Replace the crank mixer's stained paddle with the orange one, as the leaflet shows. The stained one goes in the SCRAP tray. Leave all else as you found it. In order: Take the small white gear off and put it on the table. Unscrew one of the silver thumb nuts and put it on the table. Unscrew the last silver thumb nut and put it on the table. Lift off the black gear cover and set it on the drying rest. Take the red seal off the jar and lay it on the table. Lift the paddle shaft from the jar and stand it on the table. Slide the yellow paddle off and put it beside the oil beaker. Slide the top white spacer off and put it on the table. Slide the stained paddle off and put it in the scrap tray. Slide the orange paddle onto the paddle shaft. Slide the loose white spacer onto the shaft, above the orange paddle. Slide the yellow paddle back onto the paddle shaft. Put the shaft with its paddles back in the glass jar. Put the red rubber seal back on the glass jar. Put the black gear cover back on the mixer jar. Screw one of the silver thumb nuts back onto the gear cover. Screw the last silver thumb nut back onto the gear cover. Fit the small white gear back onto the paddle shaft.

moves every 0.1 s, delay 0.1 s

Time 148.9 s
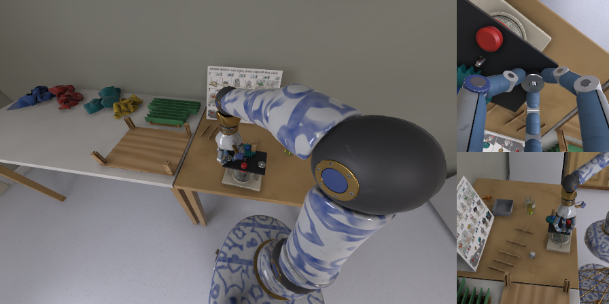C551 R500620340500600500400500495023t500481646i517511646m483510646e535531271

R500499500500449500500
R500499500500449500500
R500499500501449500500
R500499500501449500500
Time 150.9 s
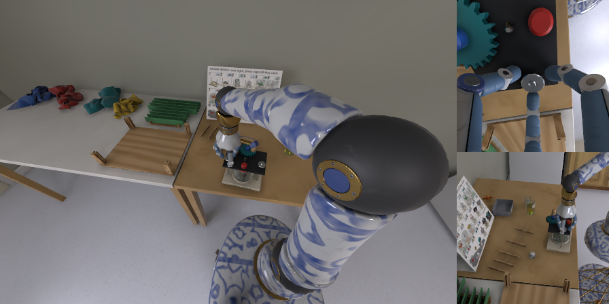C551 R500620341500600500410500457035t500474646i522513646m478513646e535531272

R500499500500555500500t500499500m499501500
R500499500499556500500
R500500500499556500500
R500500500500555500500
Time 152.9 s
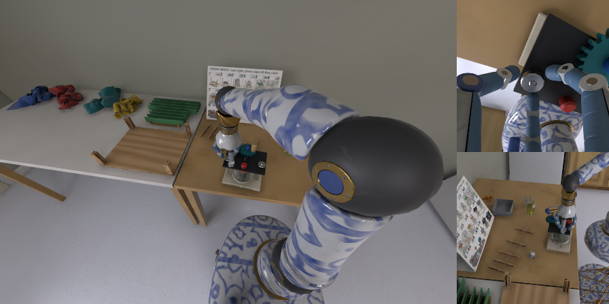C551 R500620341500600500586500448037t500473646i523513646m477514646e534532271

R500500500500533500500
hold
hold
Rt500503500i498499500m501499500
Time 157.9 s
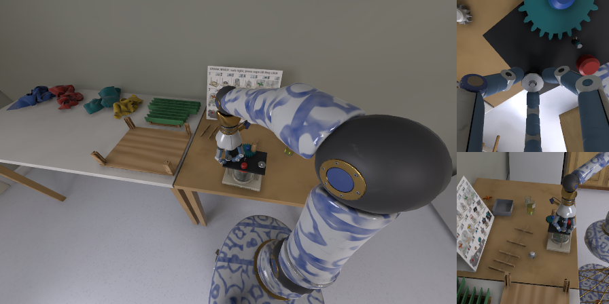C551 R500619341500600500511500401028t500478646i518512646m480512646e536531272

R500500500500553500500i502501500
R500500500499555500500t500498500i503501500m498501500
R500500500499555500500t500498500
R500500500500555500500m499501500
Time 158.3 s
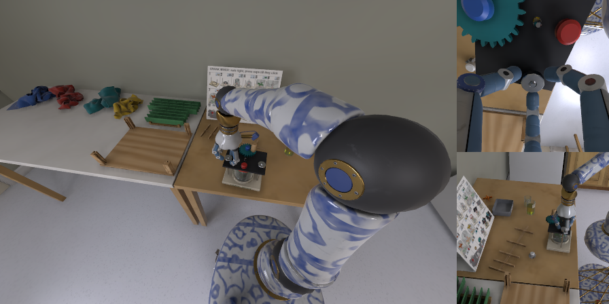C551 R500620340500600500436500423034t500475646i521513646m478513646e535532272

R500499500500555500500i502501500
R500499500500555500500
R500500500500555500500t500499500
R500500500500554500500m499500500
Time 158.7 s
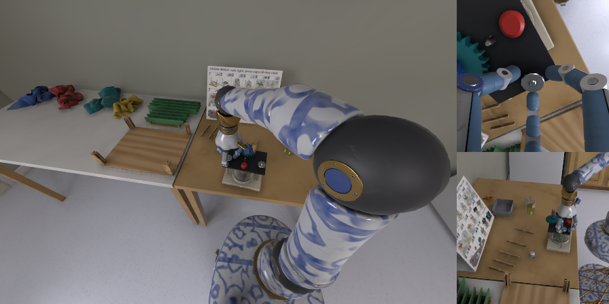C551 R500619340501600500400501495037t500474646i523514646m477513646e535531272

R501500500499555501500
R500500500499555501500
R500500500500555500500
R500500500500555500500
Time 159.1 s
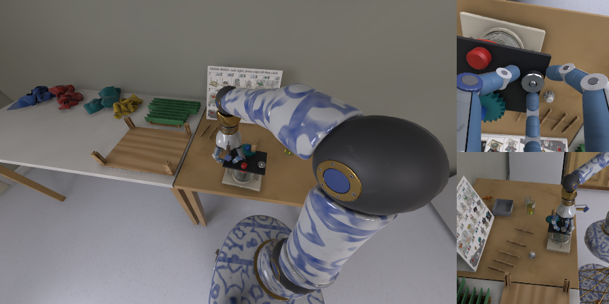C551 R500619341500600500428500569038t500473646i523514646m477513646e535531272

R500499500500554500500
R500499500500554500500
R501500500500555500500
R500500500500555501500
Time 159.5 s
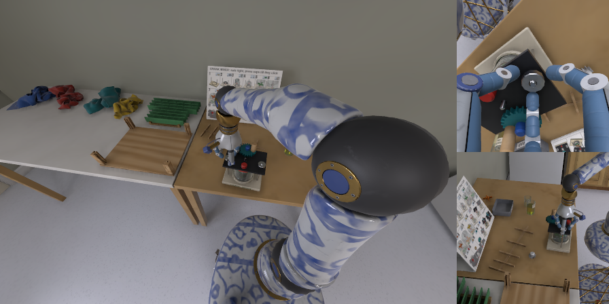C551 R500619341500600500500500600038t500473646i523514646m477513646e535531271

R500500500500555501500
R500500500499555500500
R500500500499555500500
R500500500500555500500
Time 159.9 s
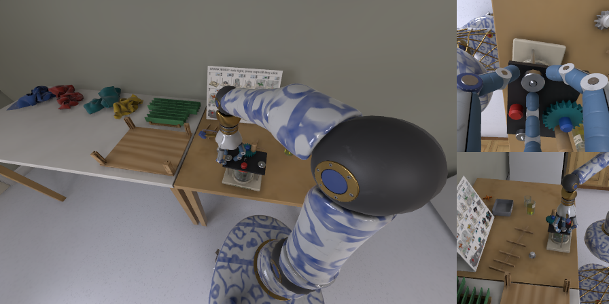C551 R500619341500600500573500568038t500473646i523514646m477513646e534532271

R501499500500555500500
R500499500500554500500
R500500500500554500500
R500500500500555500500
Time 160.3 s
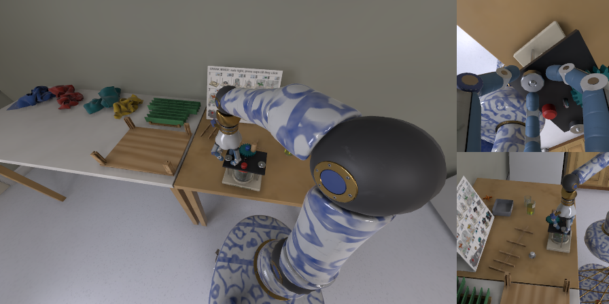C551 R500619341500600500600500494038t500473646i523514646m477513646e534531271

R500500500500555500500
R500500500500551500500
R500500500500532500500
R500499500500512500500
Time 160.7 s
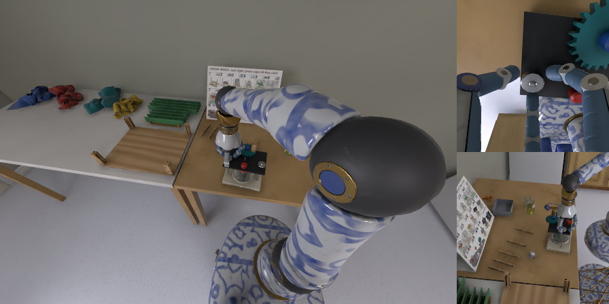C551 R500619341500600500574500432038t500473646i523514646m477513646e534531271

hold
Rt500502500i499499500m502499500
Rt500507500i494496500m504498500
Ri492495500
Rt500504500i497498500m504498500
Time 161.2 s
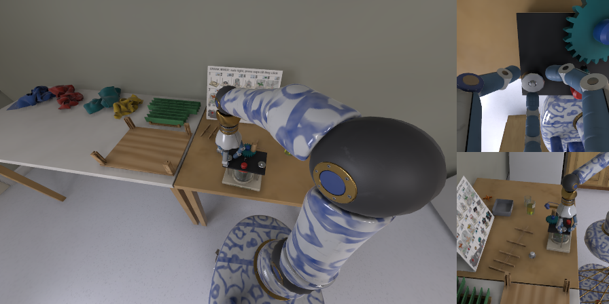C551 R500619341500600500572500431031t500477646i521512646m479512646e534531271

Rt500499500i497498500m504498500
Ri501501500m504498500
Rt500503499i496498499m503498499
Rt500509497i490495495m509495495
Ri491495496
Rt500508497i490494495m511494495
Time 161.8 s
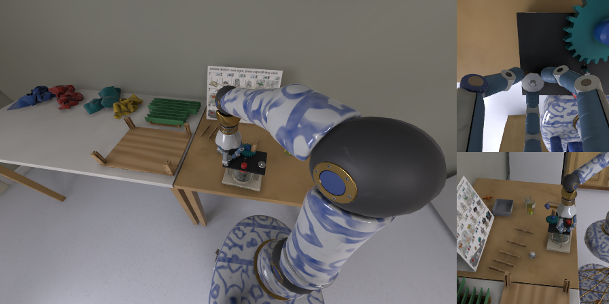C551 R500619341500600500572500431024t500480646i517510646m482510646e534531271

Rt500509496i488493494m512493494
Rt500510495i487492493m513493493
Rt500510496
R500500500500496500500
R500500500500477500500
R500499500500457500500
R501499500500447500500t500511495i486492493m514494493
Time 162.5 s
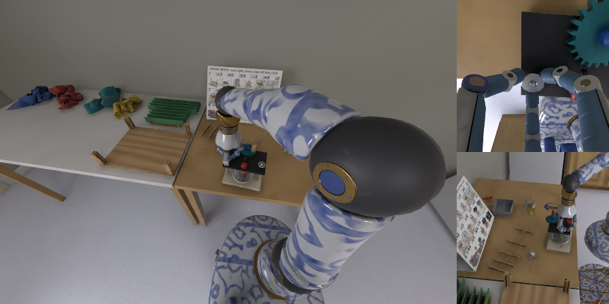C551 R500619341500600500586500449023t500480646i517510646m482509646e534531271

R500499500500445500500t500512495i484491492m516493492
R500500500500445500500t500514493i483489490m518492490
R501500500500445500500t500514493i482489489m519491490
R501499500500445500500
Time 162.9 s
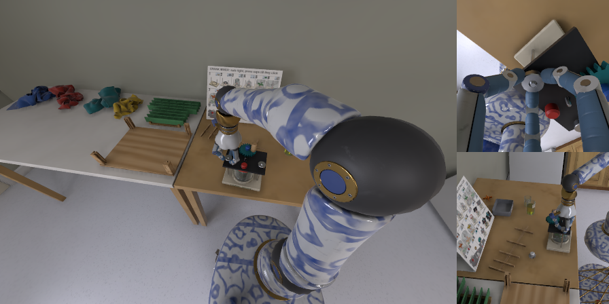C551 R500619341500600500596500528023t500481646i516510646m482509646e534531271

R501499500500445500500m519492490
R500499500501445500500
R500499500501445500500
R500499500500445500500
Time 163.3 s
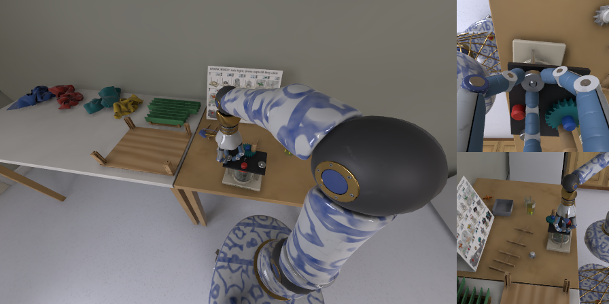C551 R500619340500600501546500589023t500481645i516510646m483509646e535531271

R500499500500445500500
R500499500500445500500
R500499500500445500500
R500499500500444500500
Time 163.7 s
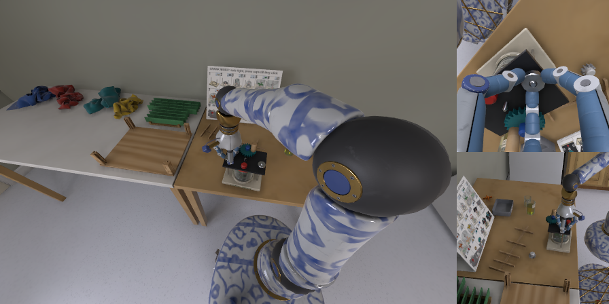C551 R500619340500600500466500594022t500481645i516510646m483509645e535531271

R500499500501444500500
R500499500501445500500i482488489m519493490
R500499500500445499500
R500499500500445499500
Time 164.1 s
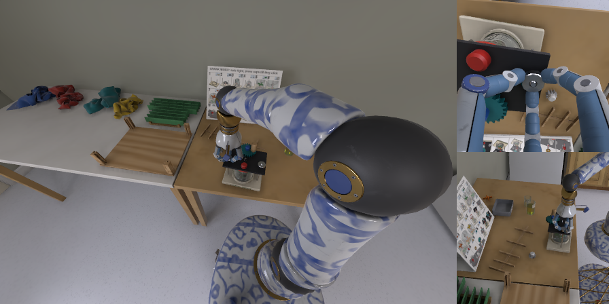C551 R500619341500600500408500539022t500481645i516510646m483509646e535531272

R500499500500445500500
R500499500500445500500
R500499500500445500500
R500499500501445500500
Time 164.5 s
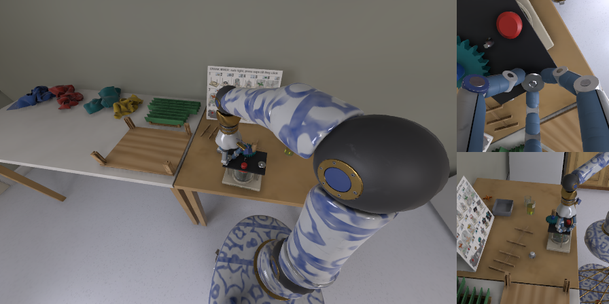C551 R500619341500600500408500460022t500481645i517510646m483509645e535532272

R500499499501445500500
R500499499500445500500
R500499500500445500500m519494490
R500499500500445500500
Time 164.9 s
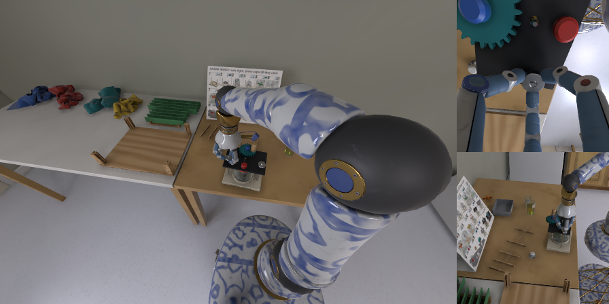C551 R500619341500600500467500406022t500481645i517510646m483509645e536532272

R501499499501448500500t500511495i486491492m515495493
R501499499500468500500t500504499i495497498m505498498
R501499500500489500500t500499500i501500500m499500500
R500500500t500499500i501501500m499501500
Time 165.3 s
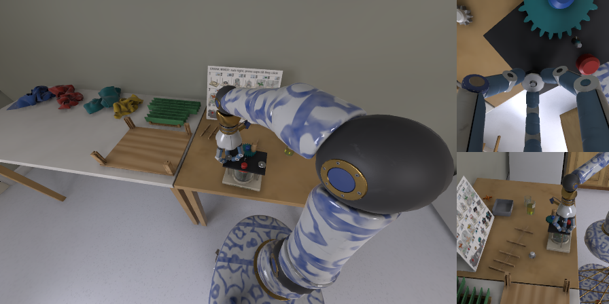C551 R500619341500600500525500403024t500480646i517510646m482510646e536532272

R500500499500505500500t500498500i502501500m499501500
R500500500500524500500t500498500i502501500m499501500
R501500500500543500500t500497500i503501500m498502500
R500500500500552500500t500498499i502501500
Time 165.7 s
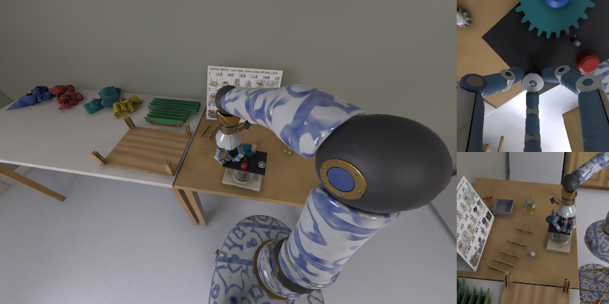C551 R500619341500600500502500400029t500477646i519511646m480511646e536531272

R500500500500554500500t500498500i502501500m498502500
R500499500500554500500t500498500i502501500m498501500
R500499500500553501500t500498501
R500500500499554501500m498501501
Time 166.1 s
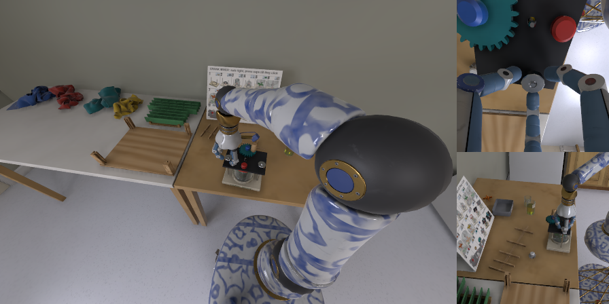C551 R500619340500600500430501429034t500475646i522513646m478512646e536531271

R500500500499554500500i501501501
R500500500499554500500
R500500500500554500500
R500500500500554500500
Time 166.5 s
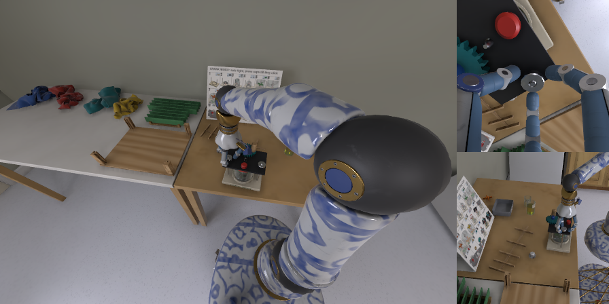C551 R500619341500600500400500501037t500474647i523514647m477513647e535531272

R500500500500553500500
R500499500500553500500
R500499500499554500500
R500500500499554501500
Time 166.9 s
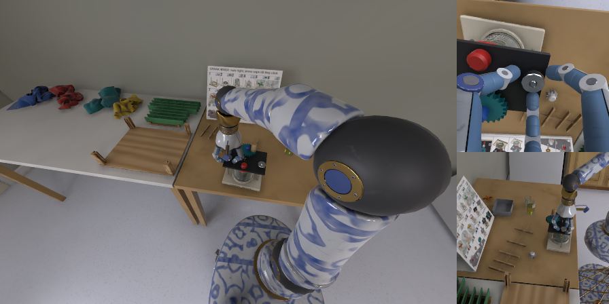C551 R500619341500600500431500572037t500474647i523514647m477513647e535531272

R501500500500554500500
R501500500500554500500
R500500500500554500500
R500500500500553500500
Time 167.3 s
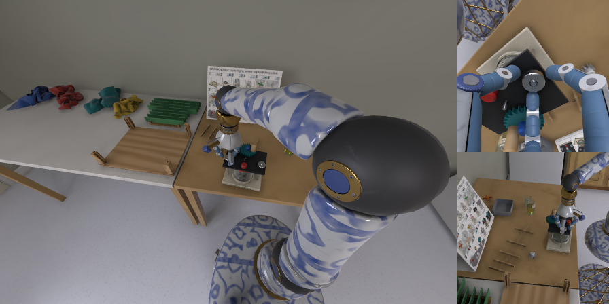C551 R500619341500600500504500600037t500474647i523514647m477513647e535531271

R500499500500553500500
R500499500500554500500
R500500500500554500500
R500500500500554500500
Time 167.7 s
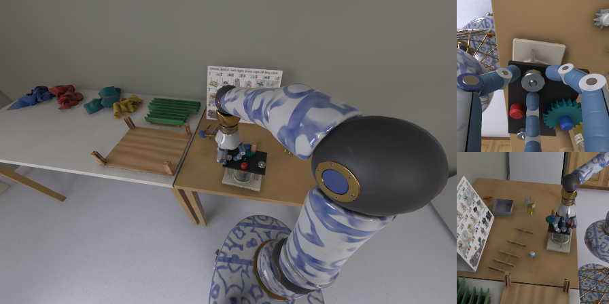C551 R500619341500600500574500567037t500474647i523514647m477513647e535531271

R500500500500554501500
R500500500500554500500
R500500500500554500500
R500500500500553500500
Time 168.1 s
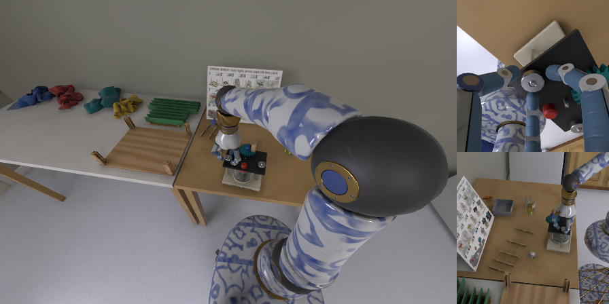C551 R500619341500600500600500493037t500474647i523514647m477513647e534531271

R500499500500550500500
R500499500500532500500
hold
hold
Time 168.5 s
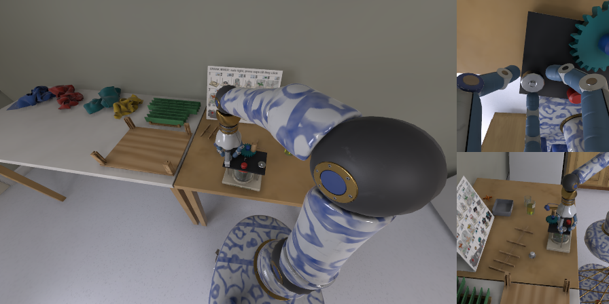C551 R500619341500600500580500439037t500474647i523514647m477513647e534531271

R500500500500500500500t500503500i497498500m503498500
Rt500505500i495497500m505497500
Rt500505500
Rt500505500i495497500m505497500
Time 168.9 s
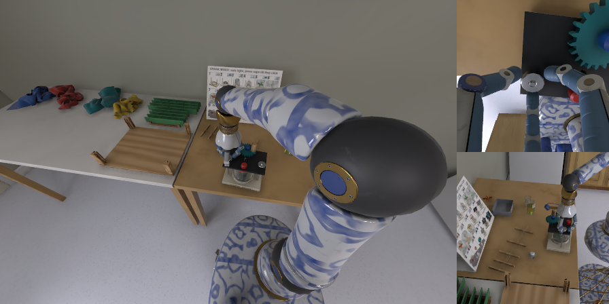C551 R500619341500600500579500439029t500478647i519512647m480511647e534531271

Rt500501500i498499499m502499499
Rt500505498i493496497m507496497
Rt500511495i486492492m514492492
Rt500516492i480488488m520489488
Ri481489489
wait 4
R501498500
hold
hold
R501498500500478500500
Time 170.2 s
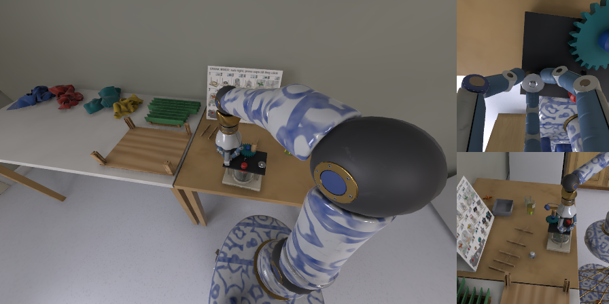C551 R500619341500600500579500439023t500480646i516510646m483509646e534531271

R501498500500455500500
R501498500500446500500
R501498500500446500500
R500498499500446500500i484488490m520493490
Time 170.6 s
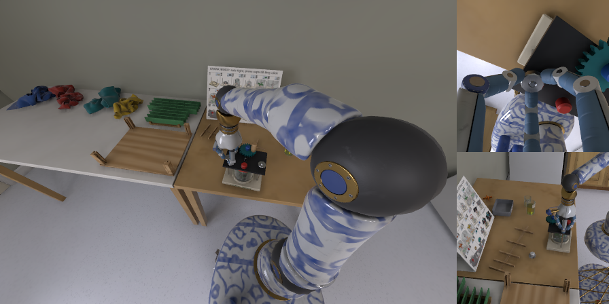C551 R500619341500600500600500497023t500480646i516510646m482508646e535531271

R501498499501446500500
R501498500501446500500
R500498500500446500500
R500498500500446500500
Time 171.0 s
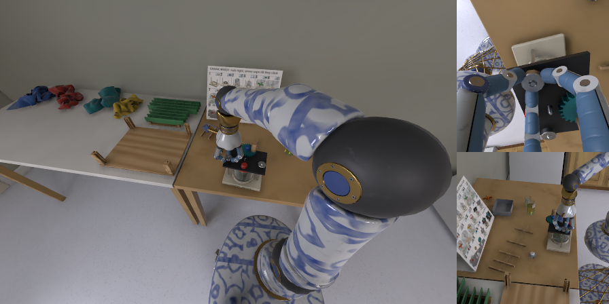C551 R500619341500600500572500570023t500480646i516510646m483508646e535531271

R501498500500446500500
R501498500500446500500
R500498500500446500500
R500498500501446500500
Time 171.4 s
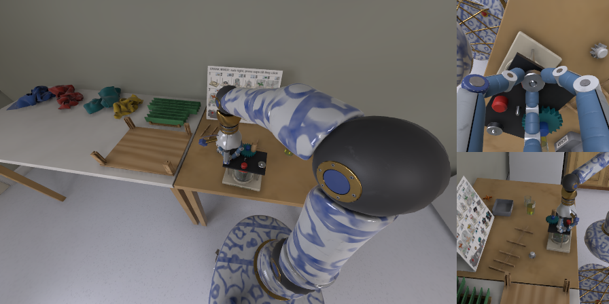C551 R501619340500600500500500600023t500480646i517510646m483509646e535531271

R500498500501445500500
R500498500500446500500
R500498500500446499500i483487489
R500498500500446500500
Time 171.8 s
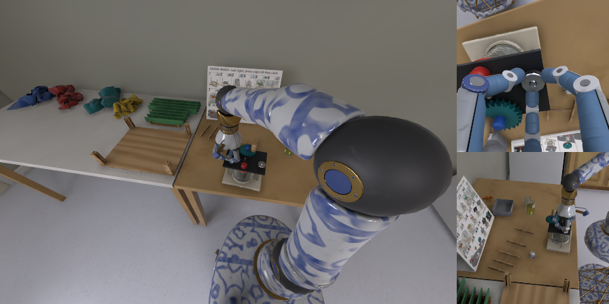C551 R500619341500600500428500569023t500480646i517510646m483509646e535531271

R501498499500446500500
R501498499501446500500
R500498499501446500500
R500498500500446500500
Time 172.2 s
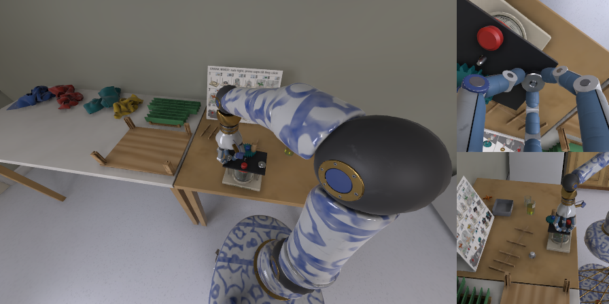C551 R500619341500600500400500496023t500480646i517510646m483509646e536531271

R500498500500446500500
R501498499501446500500
R501498499501446500500
R501498499500446499500
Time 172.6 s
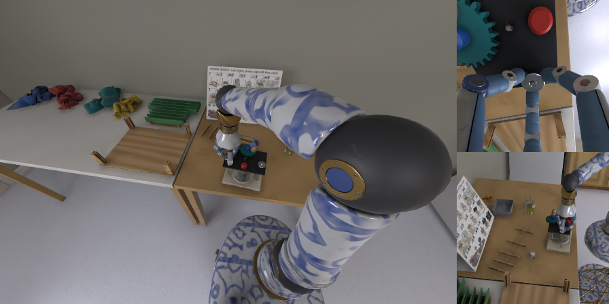C551 R500619341500600500434500425023t500480646i517510646m483509646e536531271

R501498500500445499500
R501498500500445500500
R501498499501450500500t500511495i486490492m515495493
R501498499501469500500t500504499i495497498m505498498
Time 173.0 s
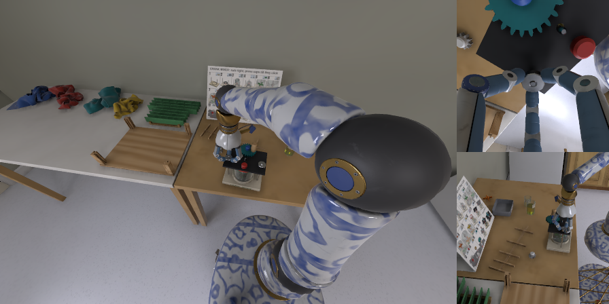C551 R500619341500600500508500400023t500480646i517510646m483509646e536531272

Rt500499500i501500500m499500500
Rt500499500i501501500m499501500
R501499500500505500500t500499500i502501500m499501500
R500499500499524500500t500499499i502501499m499502499
